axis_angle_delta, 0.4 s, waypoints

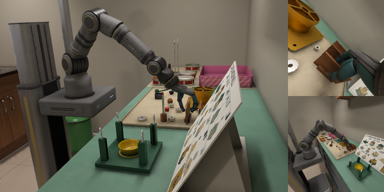R 598 -84 850, 7 0 -100, 100 0 7, 22, tips 13 22 104, 20 57 106, 5 57 106. Base. Camera 707 -1046 1203, -28 92 -29, 96 27 -6

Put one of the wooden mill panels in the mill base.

position: 0.0 0.0 0.0; gripper: 0.9; thumb: 0.0 0.6 0.0; index: 0.0 -0.9 -0.1; middle: 0.0 -0.8 -0.1
base: 0.0 0.0 0.0
